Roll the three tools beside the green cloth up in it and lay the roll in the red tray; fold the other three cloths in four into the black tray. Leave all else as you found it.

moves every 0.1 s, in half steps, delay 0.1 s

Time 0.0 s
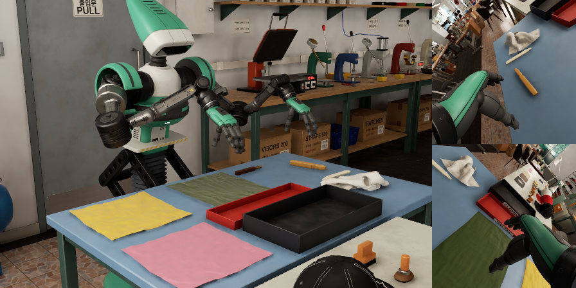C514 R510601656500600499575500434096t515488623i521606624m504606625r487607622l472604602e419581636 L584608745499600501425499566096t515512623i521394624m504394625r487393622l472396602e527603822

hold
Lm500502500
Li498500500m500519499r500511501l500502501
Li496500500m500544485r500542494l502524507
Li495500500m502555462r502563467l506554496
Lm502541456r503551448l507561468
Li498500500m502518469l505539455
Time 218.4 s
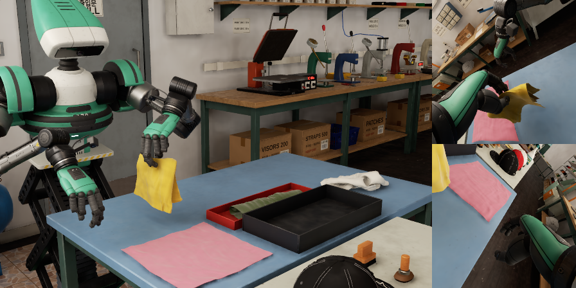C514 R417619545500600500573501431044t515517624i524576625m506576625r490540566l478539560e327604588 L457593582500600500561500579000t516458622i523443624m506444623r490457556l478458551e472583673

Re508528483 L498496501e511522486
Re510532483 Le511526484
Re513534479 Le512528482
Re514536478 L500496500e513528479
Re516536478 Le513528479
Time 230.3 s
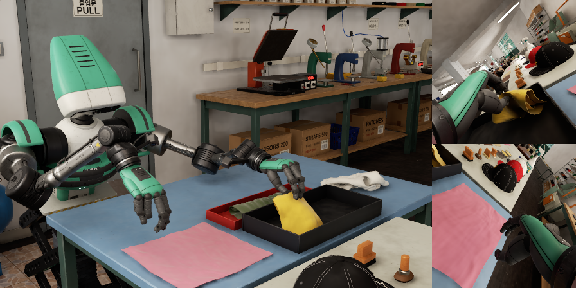C514 R460613522500600500572500431042t515518624i524576625m506575625r490540566l478539560e375606568 L551614565542577452449564557000t516458622i523443624m506444623r490457556l478458551e494616682

Le516454517
Le513454514
L500498500e510454513
L498500501e509454509
Le508456508
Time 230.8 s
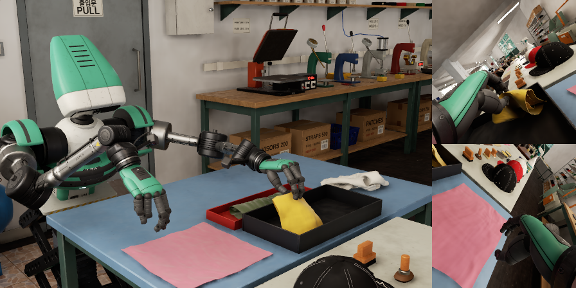C514 R460613522500600500572500431042t515518624i524576625m506575625r490540566l478539560e375606568 L551614565542577452449564557000t516458622i523443624m506444623r490457556l478458551e497604685

Le504454505
L498500501501502502500e502456505
Le501460502
hold
L500500500
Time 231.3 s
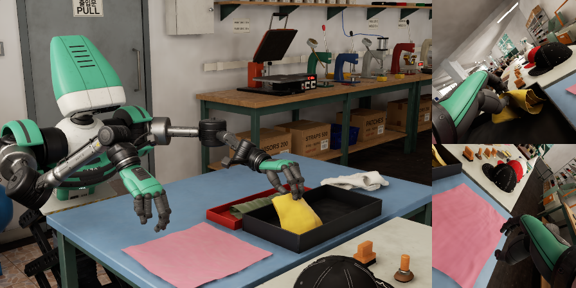C514 R460613522500600500572500431042t515518624i524576625m506575625r490540566l478539560e375606568 L551614566542577452449564557000t516458622i523443624m506444623r490457556l478458551e498594686

hold
hold
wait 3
L498502501
L495504504503500501500
L494506507
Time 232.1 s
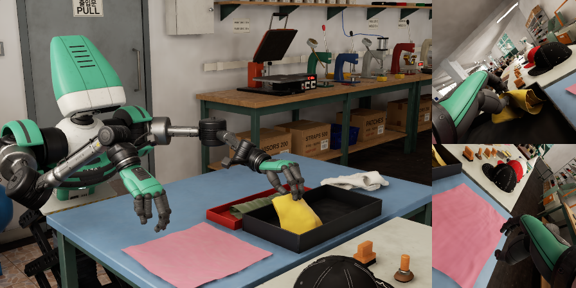C514 R460613522500600500572500431042t515518624i524576625m506575625r490540566l478539560e375606568 L551615566541577452449563558000t516458622i523443624m506444623r490457556l478458551e498595686

L496506506503498503500
L496510506503498503500
L494508507503500503500
L495508509503500503500
L497506508503500503500
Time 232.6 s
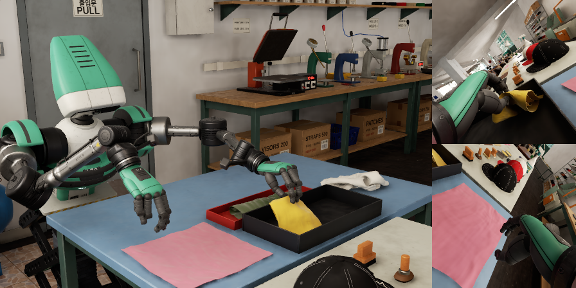C514 R460613522500600500572500431042t515518624i524576625m506575625r490540566l478539560e375606568 L549617567540580455447560559000t516458622i523443624m506444623r490457556l478458551e498595688

L496508506505500502500
L493508505505500502500
L493508505504500505500
L494506507504500505500
L496506506503500503500
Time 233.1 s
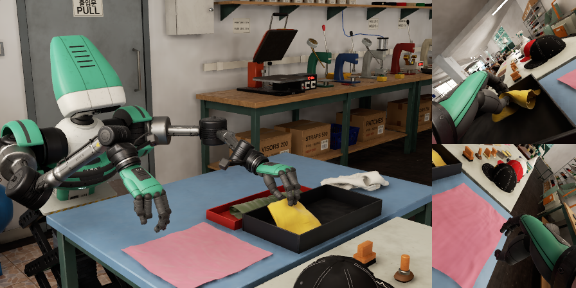C514 R460613522500600500572500431042t515518624i524576625m506575625r490540566l478539560e375606568 L548620569537583458445556562000t516458622i523443624m506444623r490457556l478458551e498594688

L494506507503500503500
L496508506506500504500
L496506506506500504500
L496506506504500505500
L494508507504500505500
